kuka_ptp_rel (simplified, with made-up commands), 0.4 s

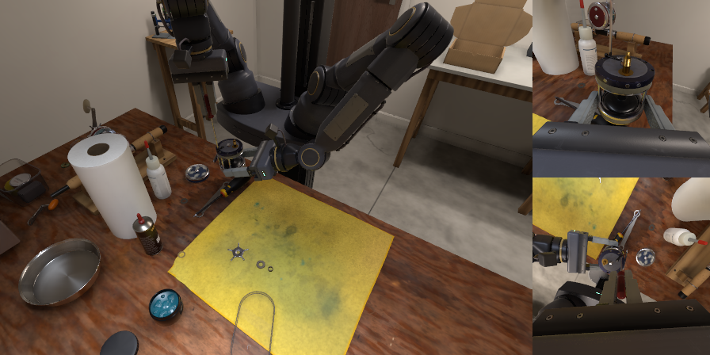R joints -31 40 20 65 -23 90 -165, 446 71 247, -2 6 -100, 58 -81 -6, 11. L joints 42 34 27 125 65 41 27, 412 99 73, 31 -89 -34, -95 -32 0, 69. Torso joints 528. Base. Camera 863 514 594, -60 -41 -69, -56 83 0

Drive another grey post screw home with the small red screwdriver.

R: PTP_REL {A1 0.30, A2 -0.44, A3 -0.34, A4 1.61, A5 0.32, A6 -1.69, A7 1.87}
R: GRIP(0.0)
L: GRIP(59.4)
